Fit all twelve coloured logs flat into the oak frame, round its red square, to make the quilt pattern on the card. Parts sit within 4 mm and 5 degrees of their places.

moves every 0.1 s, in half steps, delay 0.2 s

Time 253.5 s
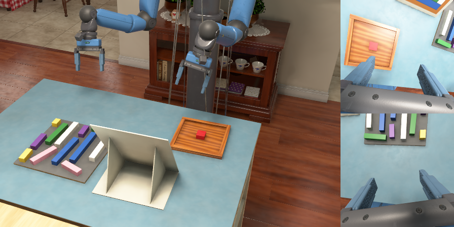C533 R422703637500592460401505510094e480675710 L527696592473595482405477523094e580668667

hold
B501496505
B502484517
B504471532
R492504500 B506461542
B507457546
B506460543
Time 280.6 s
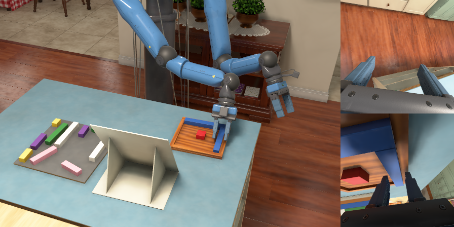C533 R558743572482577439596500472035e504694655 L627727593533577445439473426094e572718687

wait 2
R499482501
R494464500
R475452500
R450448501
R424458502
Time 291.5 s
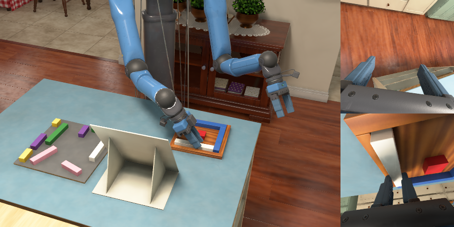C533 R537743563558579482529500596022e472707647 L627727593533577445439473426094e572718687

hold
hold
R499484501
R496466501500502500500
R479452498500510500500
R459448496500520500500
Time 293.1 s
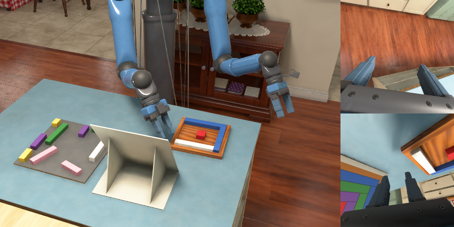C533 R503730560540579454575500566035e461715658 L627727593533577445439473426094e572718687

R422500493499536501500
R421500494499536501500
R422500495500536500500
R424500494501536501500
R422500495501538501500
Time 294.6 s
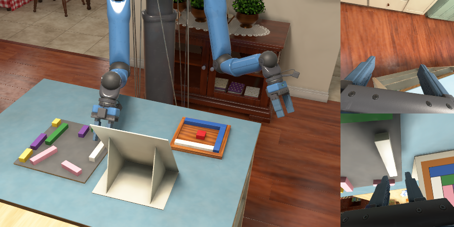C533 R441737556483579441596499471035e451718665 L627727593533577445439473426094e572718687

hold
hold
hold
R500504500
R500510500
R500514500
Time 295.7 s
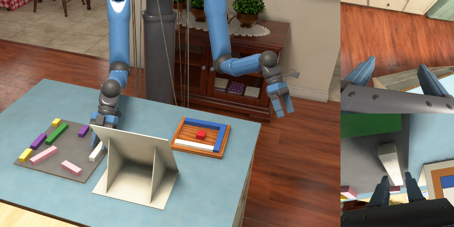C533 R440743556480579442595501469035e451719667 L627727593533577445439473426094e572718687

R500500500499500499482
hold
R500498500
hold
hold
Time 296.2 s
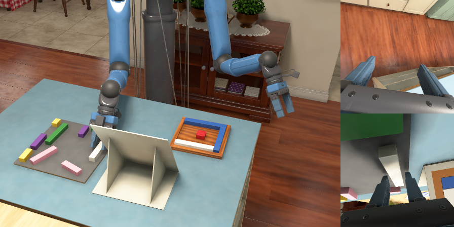C533 R439744556481579441595500469035e451719667 L627727593533577445439473426094e572718687

hold
R500496500
R501482501
R501464501
R504440504
R508420511
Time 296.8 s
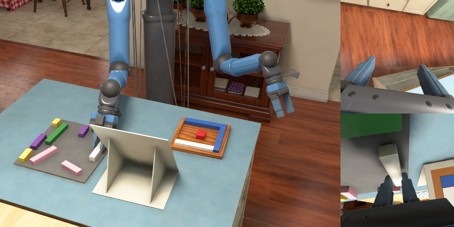C533 R440742556481579441595500469022e451719667 L627727593533577445439473426094e572718687

R524416527503500500500
R541420544
R558438561
R570460571501498499500
R577480572
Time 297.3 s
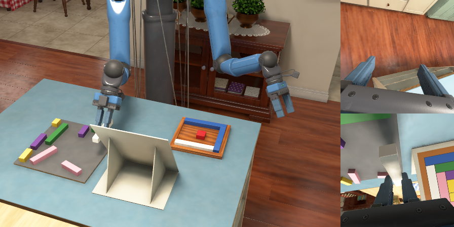C533 R445722562481579442595500469022e452718664 L627727593533577445439473426094e572718687

R583494570
R589502564503498500500
R595502556
R602502543
R606502533
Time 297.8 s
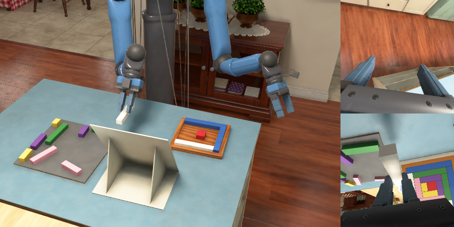C533 R466716580482579442595500470022e458720673 L627727593533577445439473426094e572718687

R609502522503498500500
R609502510
R609506502
R606516496501498499500
R599534492
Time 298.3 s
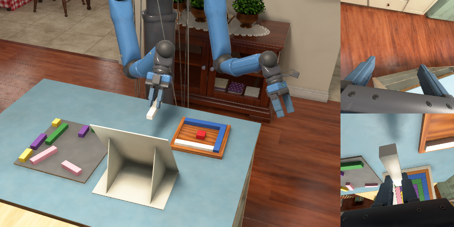C533 R495717588482580443596501471022e467719672 L627727593533577445439473426094e572718687

R586552490
R561564493
R534568494
R514554497
R503536500
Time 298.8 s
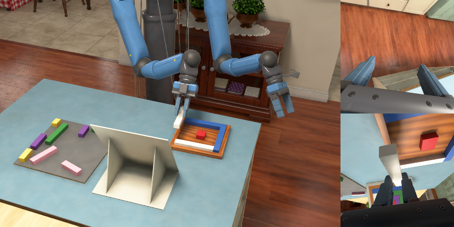C533 R520728586482581443596501471022e478715669 L627727593533577445439473426094e572718687

R500518500501500499500
R500506500
hold
hold
R499504501
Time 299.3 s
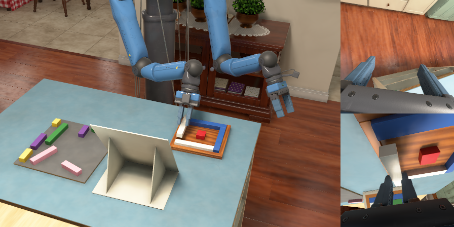C533 R522736586483581444596500471022e477716670 L627727593533577445439473426094e572718687

R499508499
R499510499
R500508500
R499506499
R497502497
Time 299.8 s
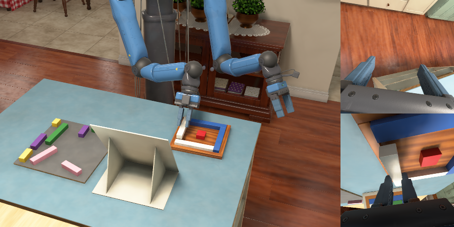C533 R522738586483581444596500471022e476716671 L627727593533577445439473426094e572718687

R499504499
R499508501497500500500
R497516503494500500500
R497520503
R499516504497498500500
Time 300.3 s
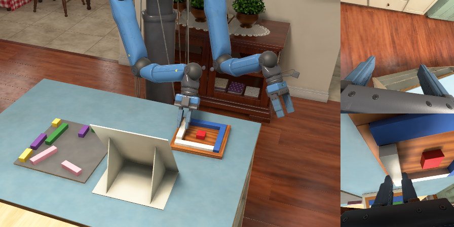C533 R521740585483580443596500471022e476716671 L627727593533577445439473426094e572718687

R500510503497500500513
R499506501499500501500
hold
hold
hold
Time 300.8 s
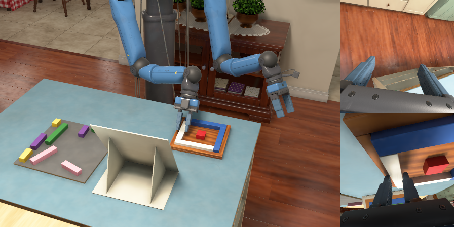C533 R521744586483579441596500472033e474717673 L627727593533577445439473426094e572718687

hold
R500482500
R494464500
R476452498
R455448497
R426458497500502500500
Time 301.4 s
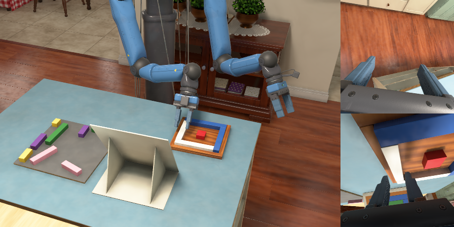C533 R520739586483579441596500472035e474717673 L627727593533577445439473426094e572718687

R407474497
R398486494500502500500
R395494494
R395498494499504501500
R397498495
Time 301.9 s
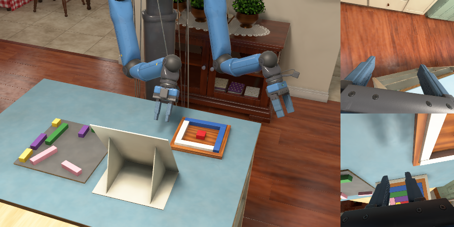C533 R497730585483579441596499471035e466720676 L627727593533577445439473426094e572718687

R397500495
R395500494501502501500
R395500494501504501500
R397498495
R395500497500502500500
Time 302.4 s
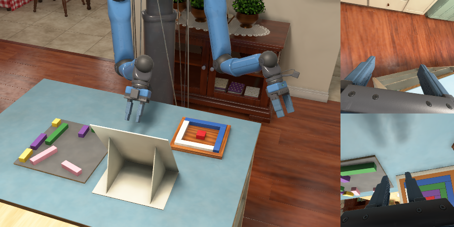C533 R465730583481579442595500468035e454722684 L627727593533577445439473426094e572718687

R397498495
R397500495499504501500
R395500494
R395500494
R397500495500502500500
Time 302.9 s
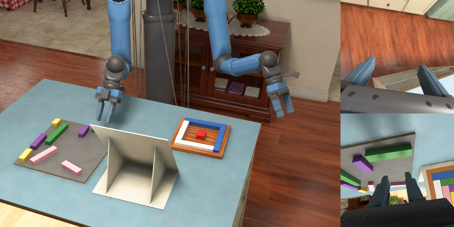C533 R439730582480579442594499467035e451723686 L627727593533577445439473426094e572718687

R397500495500504500500
R395500494
R397506495
R402514495501502501500
R418526497501504501500
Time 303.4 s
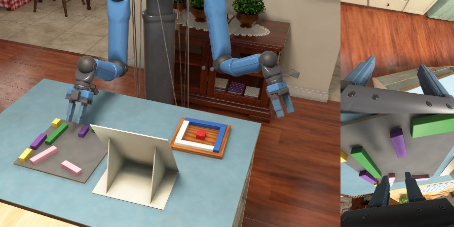C533 R410731580479579442594499465035e446722681 L627727593533577445439473426094e572718687

R439534498
R467534498
R487526499499500501500
R497514500
hold
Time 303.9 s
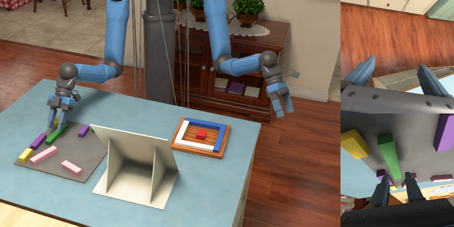C533 R393739579478579443593500464035e442721678 L627727593533577445439473426094e572718687

R501500501
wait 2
R500506500
R499512501
R499512501
R500510500
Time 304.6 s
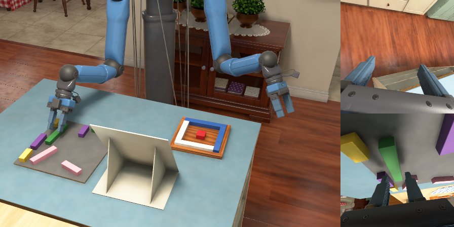C533 R393740579478579443593500464035e442721679 L627727593533577445439473426094e572718687

hold
hold
R500498500500500500482
hold
hold
hold
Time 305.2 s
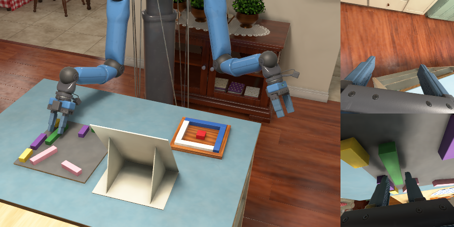C533 R393743579478579443593500464035e442721679 L627727593533577445439473426094e572718687

hold
hold
R500496500
R500482500
R503464500
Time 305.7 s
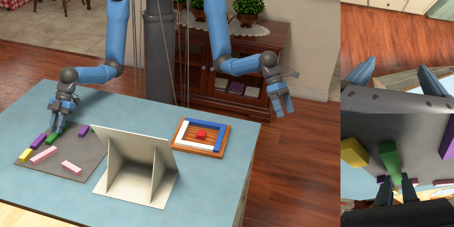C533 R393742579478579443593500464022e442721679 L627727593533577445439473426094e572718687

R520446503500494500500
R544434504500486500500
R576446506500476500500
R602466506501470499500
R615484508501466499500
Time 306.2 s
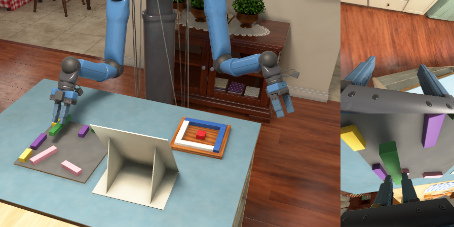C533 R400730580482579441596500471022e442721678 L627727593533577445439473426094e572718687

R617494508501464499500
R619498509500462500500
R617500510501462499500
R617500510501464499500
R619502512501464499500
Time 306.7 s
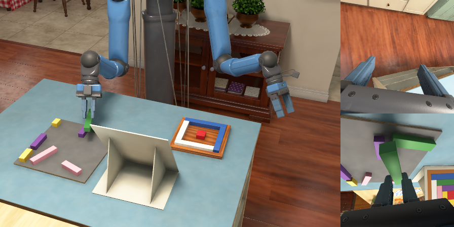C533 R431726582501579439600501503022e447722683 L627727593533577445439473426094e572718687

R619502512500462500500
R619500512501462499500
R617500510501464499500
R617500510501464499500
R617502513501462499500
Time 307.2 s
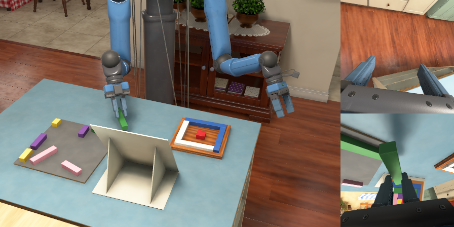C533 R463726585522580444593500536022e450723686 L627727593533577445439473426094e572718687

R617500513500462500500
R617500513500464500500
R617500513501464499500
R617500513501464499500
R616500515501464499500
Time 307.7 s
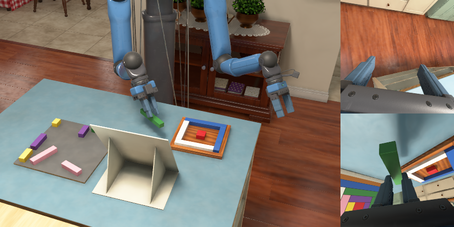C533 R495727588538581455576501565022e454722681 L627727593533577445439473426094e572718687

R616500515500462500500
R616500515500462500500
R614504513500464500500
R610510515501466499500
R595520513501470499500
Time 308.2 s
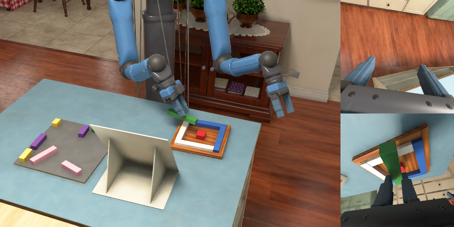C533 R527727592551581471549500587022e462719672 L627727593533577445439473426094e572718687

R575530510500476500500
R545532506499486499500
R520528503499494499500
R506516500500498500500
hold
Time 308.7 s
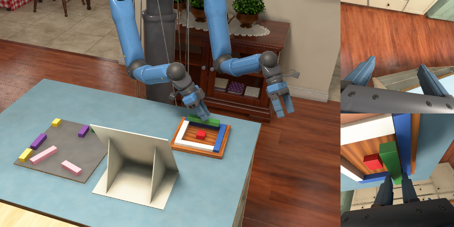C533 R547734595556581483529500596022e471716666 L627727593533577445439473426094e572718687

R500500500
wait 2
R500504500
R501510499
R500510500
R501508501
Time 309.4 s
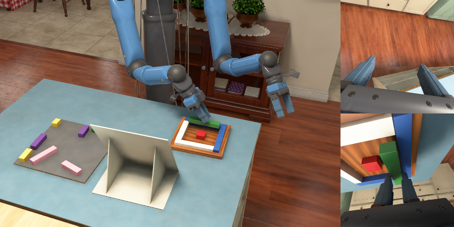C533 R547736595556581483529500596022e471716666 L627727593533577445439473426094e572718687

R503504500
R503502500
R503504500
R501508501500500497500
R500512503499500496500
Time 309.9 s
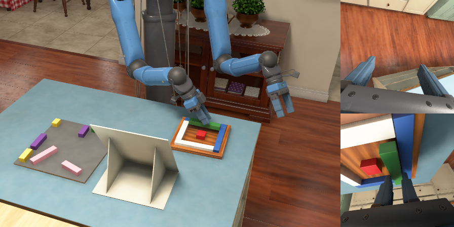C533 R548738595556581483529500596022e471716666 L627727593533577445439473426094e572718687

R499514504499500496500
R499512504499500496500
R499510501500500497513
hold
hold
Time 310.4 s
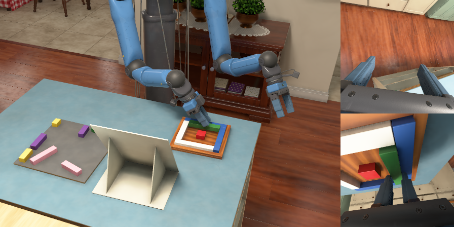C533 R548741595559579482529500596022e469717668 L627727593533577445439473426094e572718687

hold
hold
hold
R499484501
R493468501
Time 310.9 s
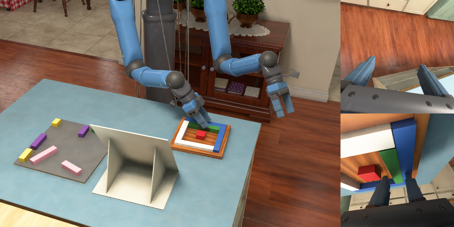C533 R548741595559579483529500596035e469717668 L627727593533577445439473426094e572718687

R472456497
R446456494499502499500
R422466493
R407480491500502497500
R400490490500502497500
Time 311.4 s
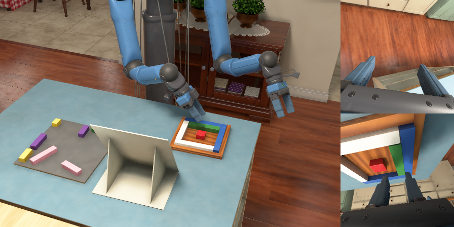C533 R539732595559578482530500596035e467718668 L627727593533577445439473426094e572718687

R397498490500502500500
R397500490500504500500
R398500491499504499500
R398500491499502499500
R397500490500502497500
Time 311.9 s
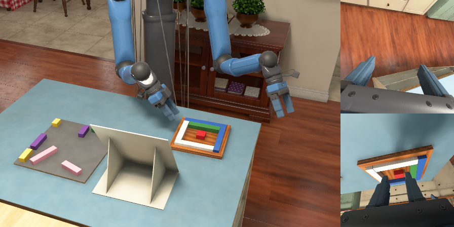C533 R508730592560577479533500595035e456721674 L627727593533577445439473426094e572718687

R397500490
R397500490500504500500
R398500488499504499500
R397502490
R397502490500502500500
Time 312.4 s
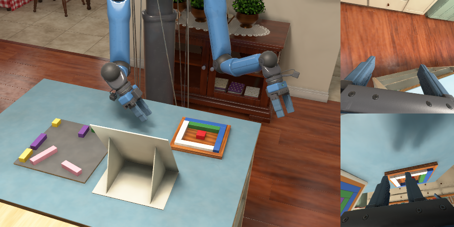C533 R483730589561576477535500594035e450721674 L627727593533577445439473426094e572718687

R397502490500504500500
R398506488499504499500
R404516491
R421528491500502500500
R441536494500502500500
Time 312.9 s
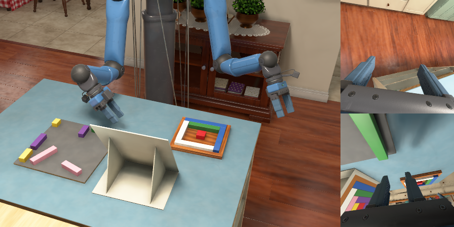C533 R454731587562575475537500593035e443720671 L627727593533577445439473426094e572718687

R466534497500502500500
R487526499
R497516500
hold
hold
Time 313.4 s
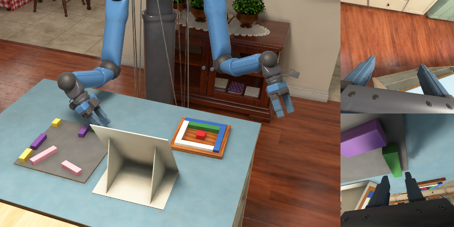C533 R443739585562574475538500592035e439719670 L627727593533577445439473426094e572718687

hold
R500506500
R501512501
R501512501
R500508500
R500504500
